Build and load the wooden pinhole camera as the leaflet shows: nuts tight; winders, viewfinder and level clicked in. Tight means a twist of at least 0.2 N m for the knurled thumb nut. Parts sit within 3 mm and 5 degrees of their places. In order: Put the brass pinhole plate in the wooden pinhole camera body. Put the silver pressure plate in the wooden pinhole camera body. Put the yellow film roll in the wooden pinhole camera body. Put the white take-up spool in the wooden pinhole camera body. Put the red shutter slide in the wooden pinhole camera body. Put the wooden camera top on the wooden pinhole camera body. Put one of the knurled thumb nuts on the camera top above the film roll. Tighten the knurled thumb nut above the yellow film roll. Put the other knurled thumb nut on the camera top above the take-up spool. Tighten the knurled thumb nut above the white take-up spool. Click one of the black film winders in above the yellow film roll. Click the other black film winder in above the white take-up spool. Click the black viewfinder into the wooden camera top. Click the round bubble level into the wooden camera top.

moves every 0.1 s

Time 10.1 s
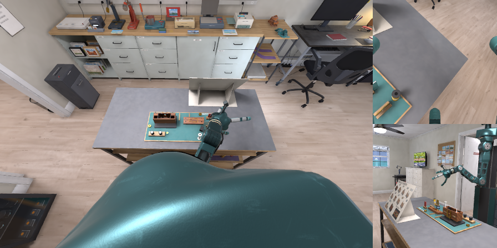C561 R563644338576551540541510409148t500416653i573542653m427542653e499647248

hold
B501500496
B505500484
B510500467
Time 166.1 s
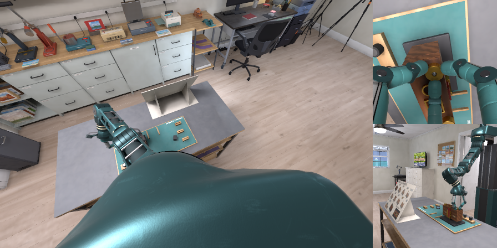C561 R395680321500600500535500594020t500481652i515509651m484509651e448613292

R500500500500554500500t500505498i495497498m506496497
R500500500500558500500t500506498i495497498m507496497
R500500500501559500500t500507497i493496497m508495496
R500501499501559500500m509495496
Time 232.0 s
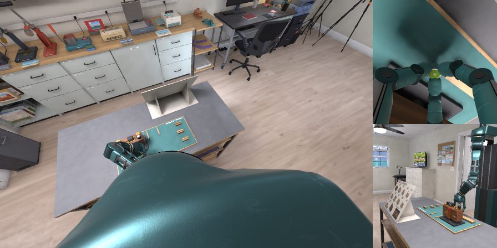C561 R428701305499600500420500440012t500486652i512507652m488507652e471641260

R499462501509496509500
R497455502513495513500
R495454504517493517500
R493458505519492519500
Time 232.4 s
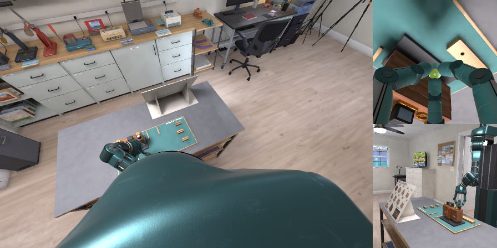C561 R426684307482597517424497435012t500486652i512507652m488507652e479644255

R489464507521491520500
R485470511522490518500
R476478516519486510500
R469486521514484501500
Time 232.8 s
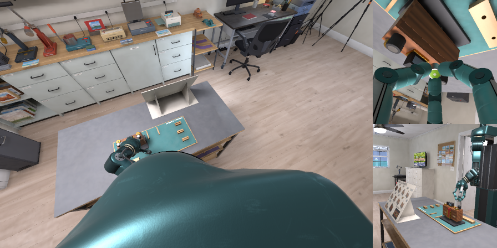C561 R419671312457582537436501423012t500486652i512507652m488507652e488646249

R468494521503485490500
R474500519494487481500
R480502515487489477500
R484503511485491477500
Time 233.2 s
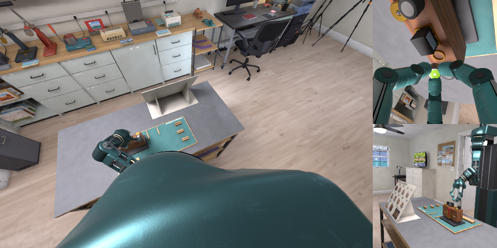C561 R408670319469592525454509412012t500486652i512507652m488507652e472642258

R488503508484492478500
R491504506485493480500
R495504504488495485500
R497504503492496490500
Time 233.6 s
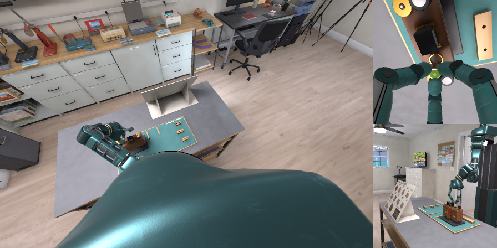C561 R405672321495600504464502407012t500486652i512507652m488507652e456632269

R499503501496498495500
hold
R500500499500500500500
hold
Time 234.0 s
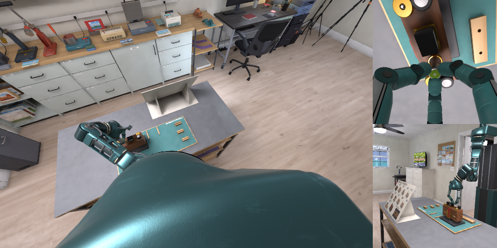C561 R405673321500600500466500406012t500486652i512507652m488507652e454630271

hold
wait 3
R500500500
hold
hold
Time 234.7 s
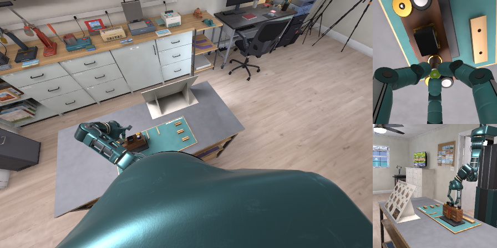C561 R404673321500600500466500406012t500486652i512507652m488507652e454630271

hold
R500502500500501500500
R500505500500502500500
R500506500500502500500
R500505500500502500500
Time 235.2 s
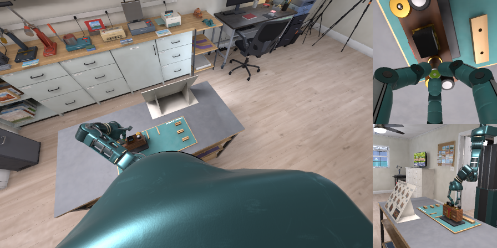C561 R404675321500600500464500407012t500486652i512507652m488507652e454630271

R500505500500502500500
R500506500
R500506500500501500500
R501506500
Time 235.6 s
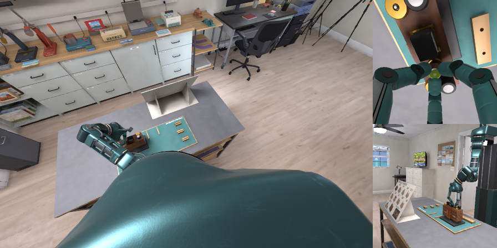C561 R404677321500600500462500407012t500486652i512507652m488507652e454630271

R501505500
R500506500
R500506500
R500506500
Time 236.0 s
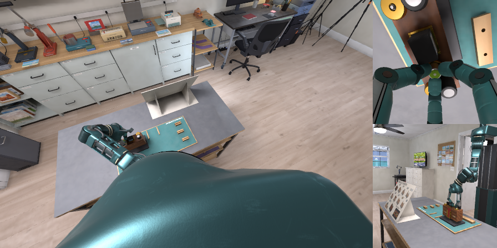C561 R404679321500600500462500407011t500486652i512507652m488507652e454631271

R501506500
R501508500
R501510500
R500512500
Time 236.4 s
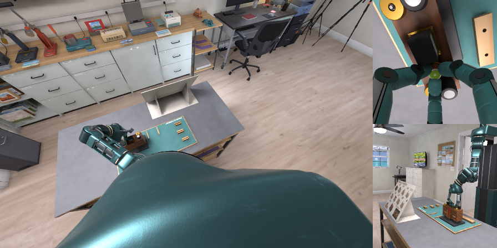C560 R404680322499600501462500407011t500486652i512507652m488507652e453631271

R500514500
R501515500
R501517500
R497502503500500500500
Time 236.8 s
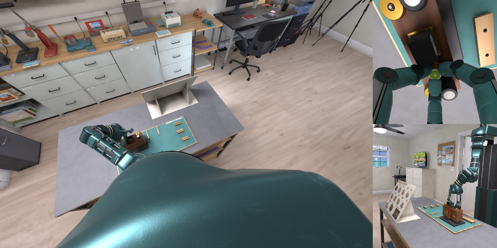C560 R403680322499600501462501407011t500486651i512507651m488507651e452630272

hold
hold
hold
hold
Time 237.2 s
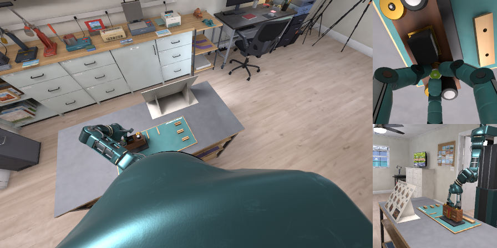C560 R404680322499600501462500407011t500486651i513507651m488507651e453630271

R498503502
hold
hold
hold
